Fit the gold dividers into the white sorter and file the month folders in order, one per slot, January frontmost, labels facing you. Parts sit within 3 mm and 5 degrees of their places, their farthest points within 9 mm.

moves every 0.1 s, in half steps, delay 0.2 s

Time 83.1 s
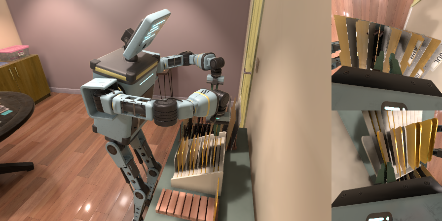C529 R559671482500600502404499527004e495607438 L577662590495600501596505473017e534615650

R502502500
R504506499
R504510499
R506510499
R506508497
R502512498
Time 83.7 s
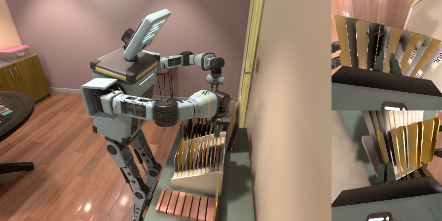C529 R560672481500600502404499527004e496608438 L577662590495600501596505473017e534615650

R500518498
R500522500
R500528500
R500528498
R498518500
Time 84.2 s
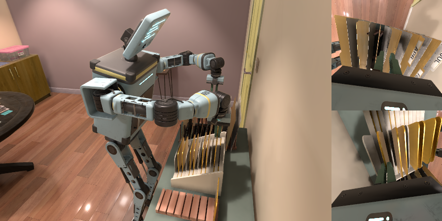C529 R561673481500600502404499527004e496608439 L577662590495600501596505473017e534615650

R498508500
R498510500
R498512500
R500514500
R500518500
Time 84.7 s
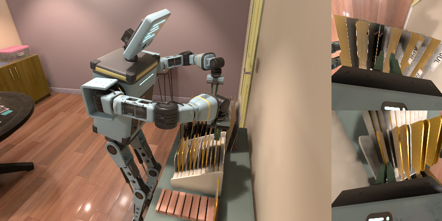C529 R560678481500600502404500527004e496611439 L577662590495600501596505473017e534615650

hold
R498518500
hold
hold
R498518500
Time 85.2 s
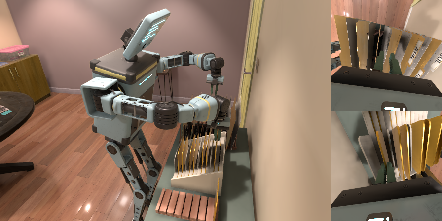C529 R560678481500600502404500527004e496611439 L577662590495600501596505473017e534615650

R498520500
R498520500
hold
hold
hold
R498508498
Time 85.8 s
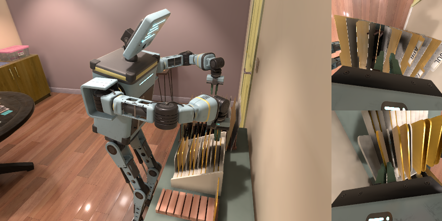C529 R560679481500600502404500527004e496611439 L577662590495600501596505473017e534615650

R498502498498500500510
R498502498498500500505
R500496500
R500478500
R500462500
R500458500
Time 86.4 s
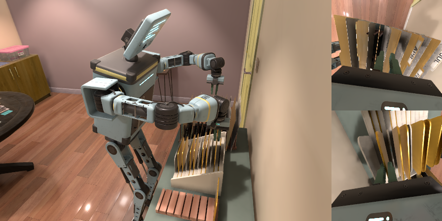C529 R560678481500600501404500527008e496611439 L577662590495600501596505473017e534615650

R500464500500500502492
R504478499
R506492499
hold
hold
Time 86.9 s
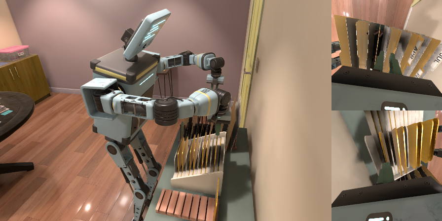C529 R561669481500600501404500527000e496606439 L577662590495600501596505473017e534615650

hold
R500504500
R500510500
R500514500
R500512500
R500510500
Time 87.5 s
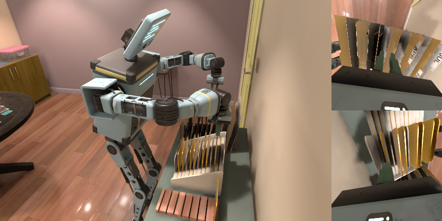C529 R561670481500600501404499527000e496607439 L577662590495600501596505473017e534615650

R500512500
R500514500
R500512500
R500512502
R500518502
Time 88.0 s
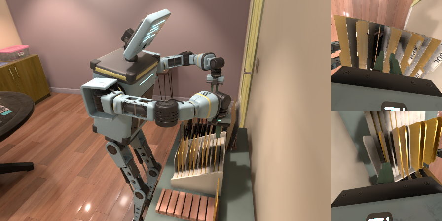C529 R561673481500600501404500527000e496609439 L577662590495600501596505473017e534615650

R500522500
R500528500
R498532500
R498538502
R498542502
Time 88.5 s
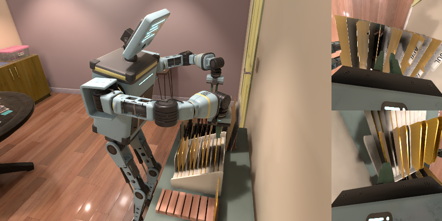C529 R561673481501600501404500527000e496609439 L577662590495600501596505473017e534615650

R498548502
R504502499500500500500 L506502499
L506502499
hold
hold
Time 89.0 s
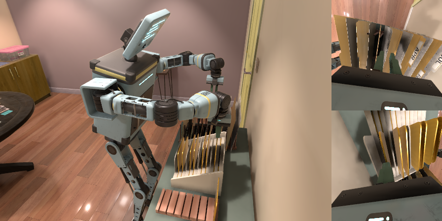C529 R562673481500600500404500527000e496609440 L577663590495600502596506473017e534615650

hold
hold
R501484496
R498470486500500502515
R490478455
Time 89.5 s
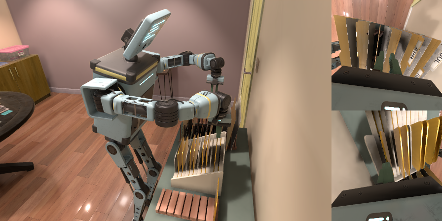C529 R562673481501600500404501527000e496609439 L577662590495600501596505473017e534615650

R484500420
R480520400500500502500
R479530396
R480534398501500504500
R480532400
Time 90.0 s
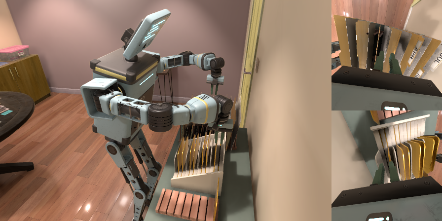C529 R558672463500600501404500527015e490607430 L577662590495600501596505473017e534615650

R480534398502500502500
R480534398502500502500
R480534398500500502500
R480536400
R483540406500500502500
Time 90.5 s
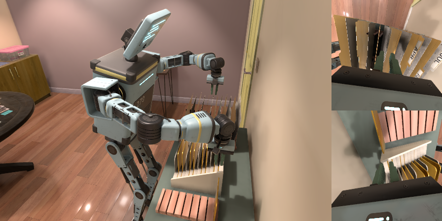C529 R553680434498600502404497527015e480613419 L577662590495600501596505473017e534615650

R485544417
R488540445
R493534471
R498520488
hold
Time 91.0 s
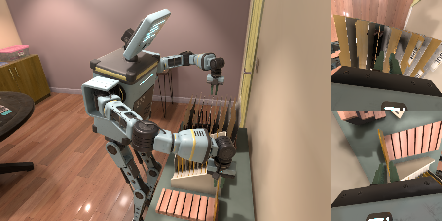C529 R549691414497600502404496527015e475618415 L577662590495600501596505473017e534615650

R500500500
hold
R500502500
R500510500
R498520500
R498530500
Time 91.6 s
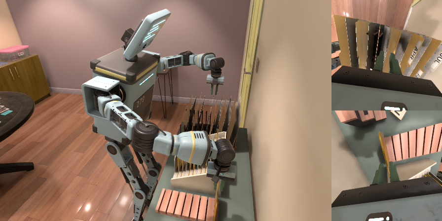C529 R549693413497600502404496527015e475620415 L577662590495600501596505473017e534615650

R500536500e508510511
R500530502e508508511
R500516502e505506505
R498510500500500502500e502506502
hold
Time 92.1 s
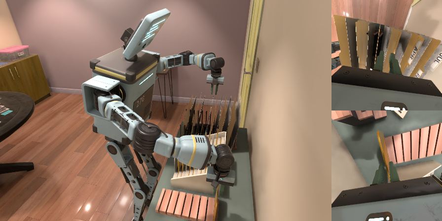C529 R549700413497600502404496527015e476622417 L577662590495600501596505473017e534615650

hold
R500498500500500500485
hold
hold
hold
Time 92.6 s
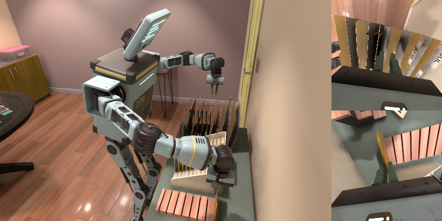C529 R548701413496600502404496527004e477623417 L577662590495600501596505473017e534615650

R500498500
R500482500
R500458500
R498430500500500498500
R496412501499500496500
R492400499499500494500
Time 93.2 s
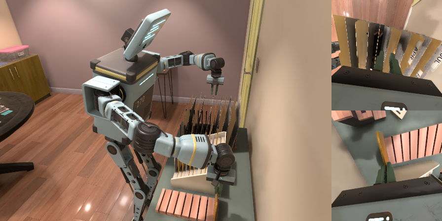C529 R549697413496600502404496527004e476621416 L577662590495600501596505473017e534615650

R487396498499500496500
R491392496500500498500
R498394500
R503406516
R508420535
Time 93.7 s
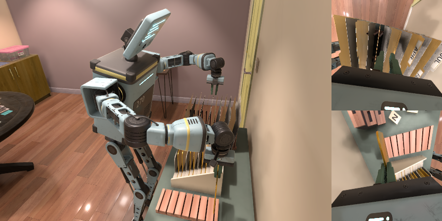C529 R547670412500600501404500527004e469608410 L577662590495600501596505473017e534615650

R517442560
R523462583e529474525
R527480595
R528490601
R529500603
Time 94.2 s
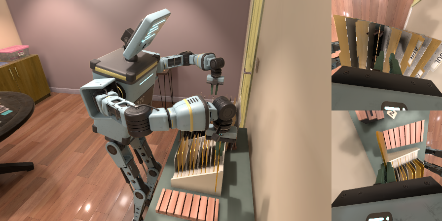C529 R550651424500600501404499527004e473599414 L577662590495600501596505473017e534615650

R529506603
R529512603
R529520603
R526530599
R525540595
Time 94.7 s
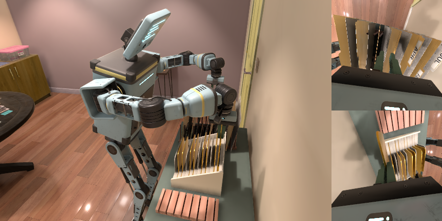C529 R557651452499600501404499527004e485598425 L577662590495600501596505473017e534615650

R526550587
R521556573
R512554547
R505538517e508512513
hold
